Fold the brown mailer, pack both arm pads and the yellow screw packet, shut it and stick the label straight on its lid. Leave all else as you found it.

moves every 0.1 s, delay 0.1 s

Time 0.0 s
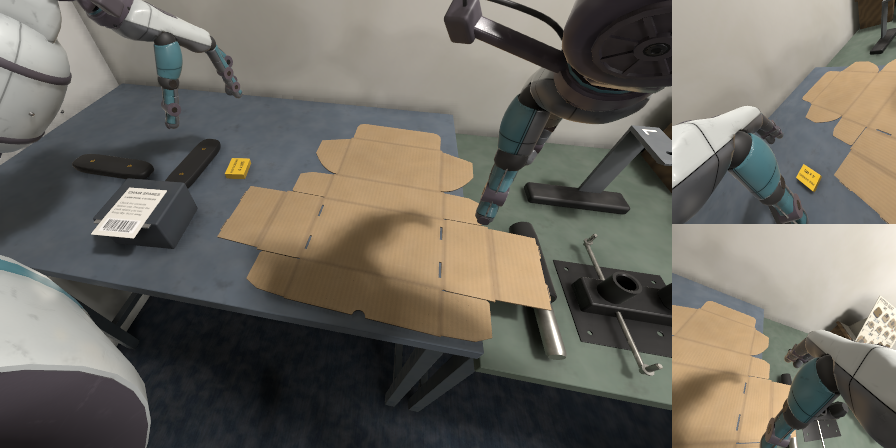C549 R556560319499600500558501582119t521486652i530630654m506630655e639513237 L441564380500600501443501418119t521513652i530370654m506370654e355581303 E535550

hold
R500498500 L500499500
R500494500e500508503 L500495500e500496500
R500489500e500512504 L500489500e500490500
R500486500e499508503 L500484500e500485500
R500482499e498502502 L500481500e499482500
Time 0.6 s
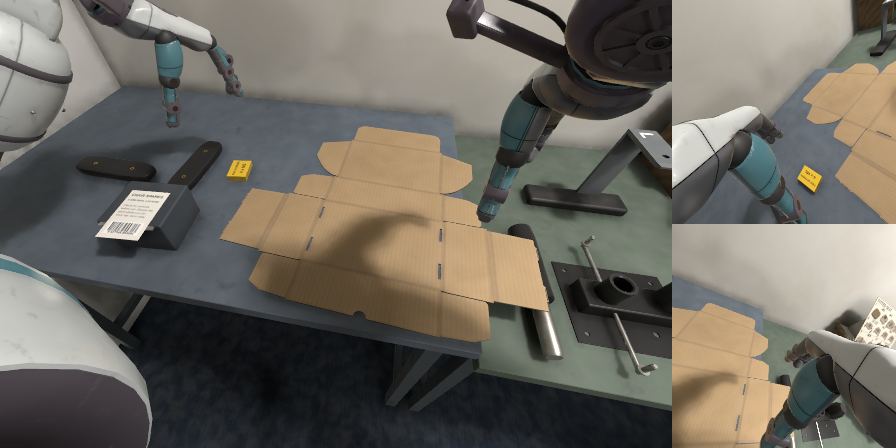C549 R557560320499600500558501582119t521486652i530630654m506630655e639519238 L441564381500600501443501418119t521513652i530370654m506370654e356582304 E535550

R499477500e497498503 L500477500e499478501
R500473500e496495503 L500473500e499475502
R500473500e496491502 L500472500e499475501
R500475500e497489501 L500474500e499476500
R500476500e497488501 L500475500501500500500e499477500
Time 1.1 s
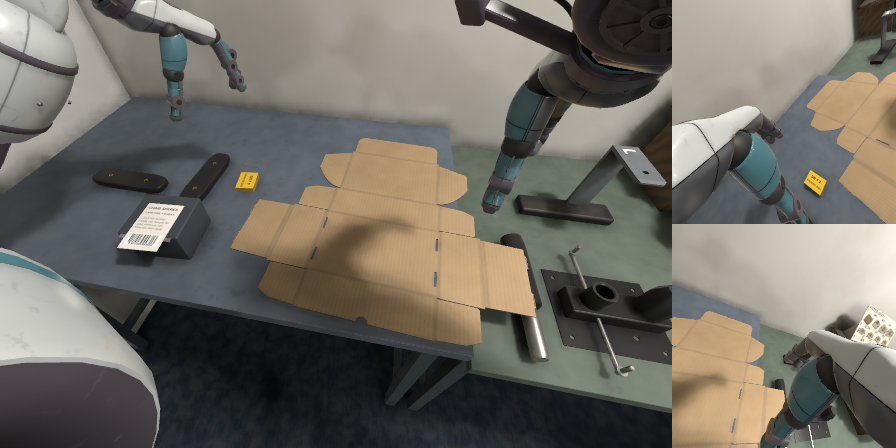C549 R558558322499600500558501582119t521486652i530630654m506630655e639529242 L443562383500600501443501418119t521513652i530370654m506370654e357581307 E535550

R500478500501500499500e497488500 L500478500e499479499
R500478500e497487500 L500479500e500480499
R500476500500500500500e497485500 L500477500e500477500
R500475500e497484500 L500475500e500476501
R500478500e497485499 L500477500500500499500e500478500
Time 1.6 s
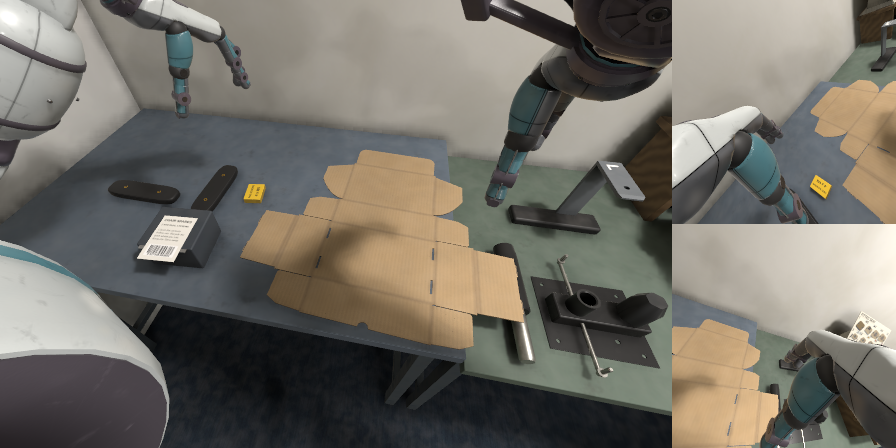C549 R560558325500600500558500582119t521486652i530630654m506630655e640534244 L444562385500600502443501418119t521513652i530370654m506370654e359581310 E535550

R500478500e497485499 L500478500e500479500
R500478500e497485499 L500479500e500479500
R499479500e496485499 L500479500e500479500
R500481500e496485498 L500480500e500480499
R500479500e496484497 L500478499e500479499
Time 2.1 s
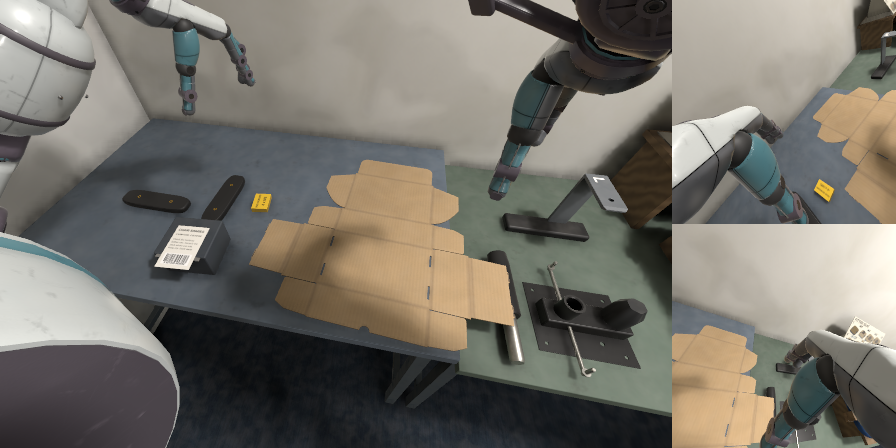C549 R562558328500600500558500582119t521486652i530630654m506630655e640538246 L446562388501600501443502418119t521513652i530370654m506370654e361582313 E535550

R500478499e496483496 L500478499e500478499
R500478499501500499500e496483496 L500478500e500477498
R500478500e495483495 L500478500e499477498
R500478500e495483494 L500478500e499477498
R500479500e494484494 L500478500e499477497
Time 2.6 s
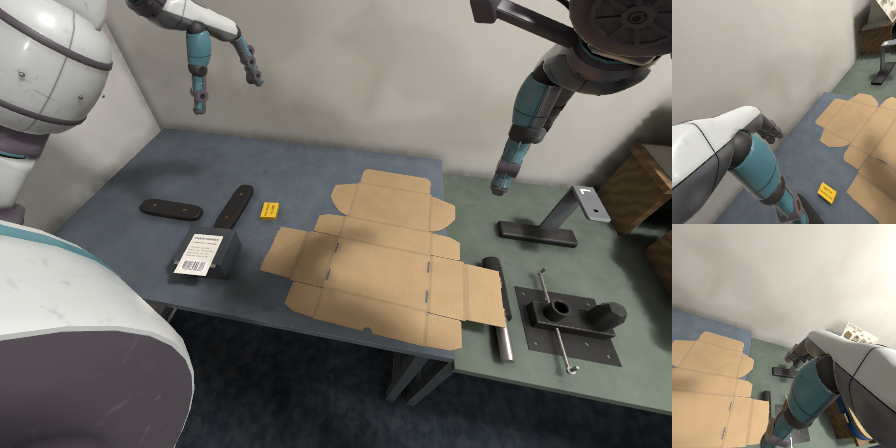C549 R565560332500600501558499582119t521486652i530630654m506630655e641542249 L449564393501600501443502418119t521513652i530370654m506370654e364583317 E535550

R500480500e493485493 L500479500e499476497
R500481500e492486492 L500481500e498476496
R500485500499500501500e492488490 L501485500e498478495
R500491500e492492490 L501490500e499482494
Re493502494 L500495500500500501500e499488496
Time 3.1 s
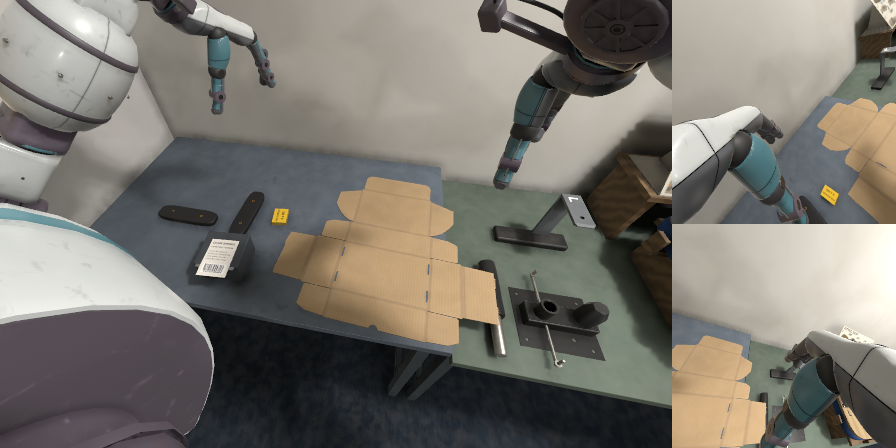C549 R570564339500600500558500582119t521486652i530630654m506630655e642549252 L455569400501600501443502418119t521513652i530370654m506370654e368585322 E535550

R501502501e495511499 L500501500499500501500e500495498
R501503501499500500500e497510502 L501503501
R500498501500500500500
hold
hold
